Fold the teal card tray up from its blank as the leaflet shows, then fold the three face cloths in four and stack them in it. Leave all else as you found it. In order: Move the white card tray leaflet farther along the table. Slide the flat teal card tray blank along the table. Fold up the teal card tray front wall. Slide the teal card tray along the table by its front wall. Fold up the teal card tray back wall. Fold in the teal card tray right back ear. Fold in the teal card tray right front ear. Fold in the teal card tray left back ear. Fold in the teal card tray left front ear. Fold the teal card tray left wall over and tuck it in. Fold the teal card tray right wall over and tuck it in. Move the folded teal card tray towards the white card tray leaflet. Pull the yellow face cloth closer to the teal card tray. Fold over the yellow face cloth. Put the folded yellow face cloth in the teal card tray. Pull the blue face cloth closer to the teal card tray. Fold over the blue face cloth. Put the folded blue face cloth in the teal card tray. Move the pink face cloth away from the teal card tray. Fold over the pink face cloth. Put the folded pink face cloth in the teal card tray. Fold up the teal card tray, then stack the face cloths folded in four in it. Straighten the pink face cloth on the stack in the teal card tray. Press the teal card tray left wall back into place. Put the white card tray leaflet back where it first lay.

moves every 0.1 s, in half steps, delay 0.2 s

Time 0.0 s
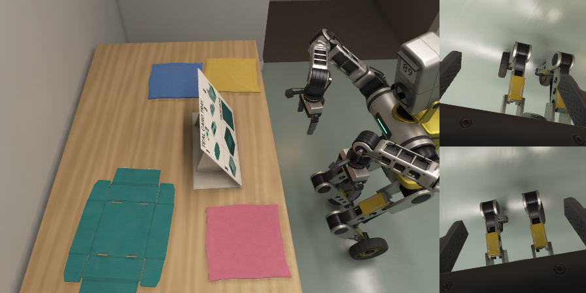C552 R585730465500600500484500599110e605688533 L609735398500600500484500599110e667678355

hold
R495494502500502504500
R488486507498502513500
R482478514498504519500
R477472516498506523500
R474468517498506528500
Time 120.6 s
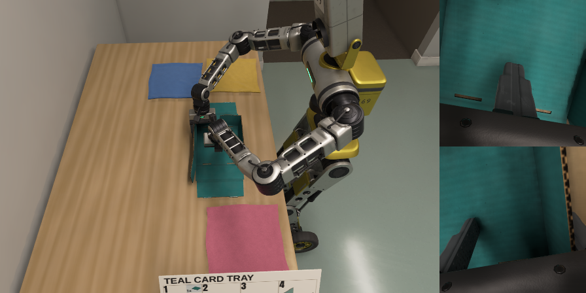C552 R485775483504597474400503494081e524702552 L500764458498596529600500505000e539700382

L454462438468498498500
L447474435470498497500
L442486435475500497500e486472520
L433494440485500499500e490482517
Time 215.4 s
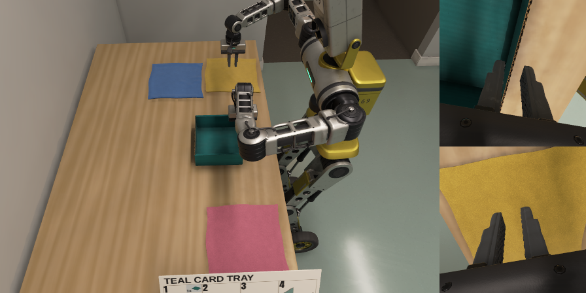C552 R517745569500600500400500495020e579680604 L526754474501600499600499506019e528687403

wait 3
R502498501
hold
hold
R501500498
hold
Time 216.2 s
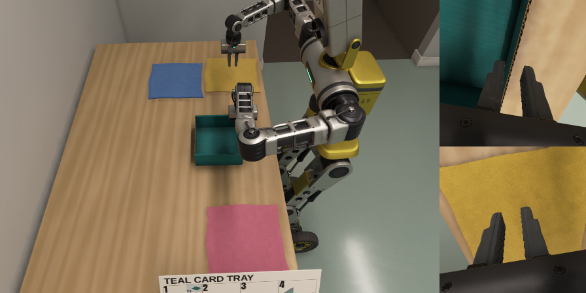C552 R517745569500600500400500495020e580680604 L526754474501600499600499506019e528687403

hold
R501514498500500500540 L500506500
R502530492500500500540 L500514500
R502544487500502500540 L500522500
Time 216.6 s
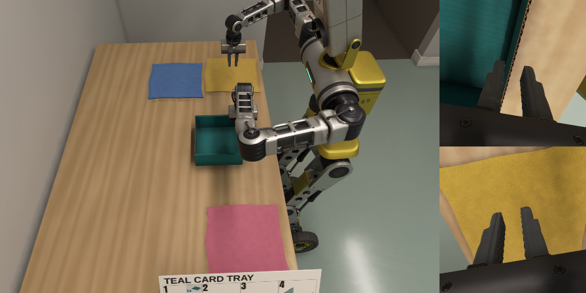C552 R518746569500600500400500495027e580680604 L526755473501600499600499506019e528687403

R503556484500502500540 L500526500
R501562483500502500540 L500528500499502502500
R502562481500502500514 L500528500
R502562481500502500500 L500528500502500501500
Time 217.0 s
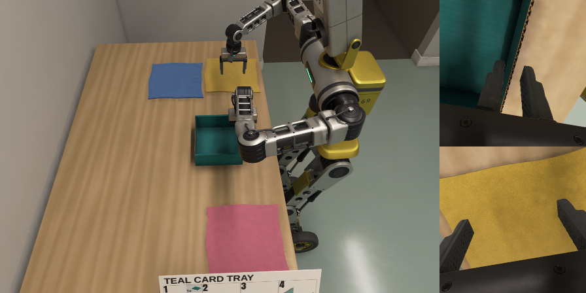C552 R518758565501600500400501497107e576682603 L526760473501600499600499505019e528690403

R503560484 L500528500
R502548487499502502500e476502495 L500522500
R502534490e481502493 L499514502
R500516496502502501500 L500508500
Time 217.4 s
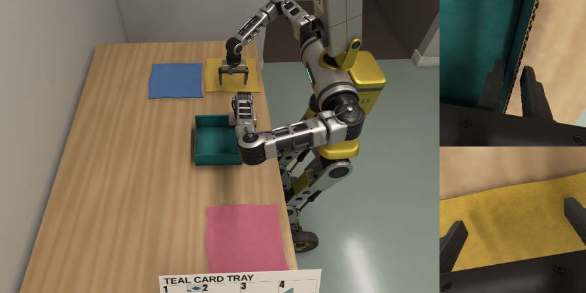C552 R519771562501600500400501498110e570684601 L526766474500600500600500505019e529694404

hold
R500500500500500500500
L500500500
L500500500500500500480
hold
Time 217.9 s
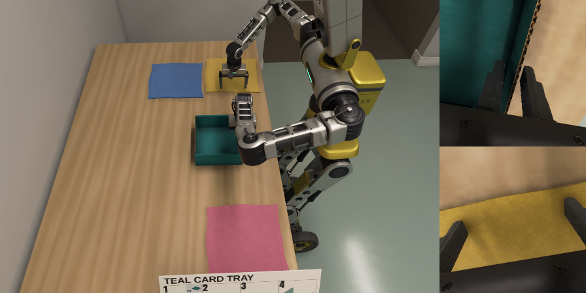C552 R519773561500600501400500499110e568684601 L526767474500600500600500505019e529694404

hold
hold
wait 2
L500500500500500500500
hold
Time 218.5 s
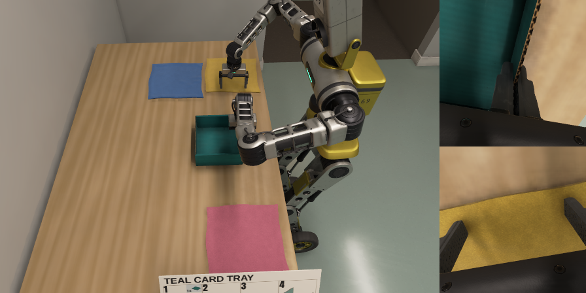C552 R519773561500600501400500499110e568684601 L526767474500600500600500505002e529694404

hold
L495488496
L488476488
L478472476
L468474465
L460482453
